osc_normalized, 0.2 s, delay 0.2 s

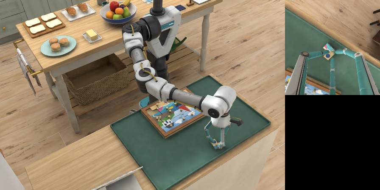R 739 -172 45, 0 0 -100, 3 -100 0, 26, tips 0 -19 200, 17 9 199, -17 10 200. Base. Camera 1322 -860 1193, -64 35 -69, 53 84 -7

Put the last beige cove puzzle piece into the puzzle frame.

[-0.004, -0.002, -0.026, 0.000, 0.000, 0.000, 0.89, 0.000, 0.031, -0.006, -0.027, -0.013, 0.002, 0.027, -0.014, -0.005, 0.000, 0.000, 0.000]
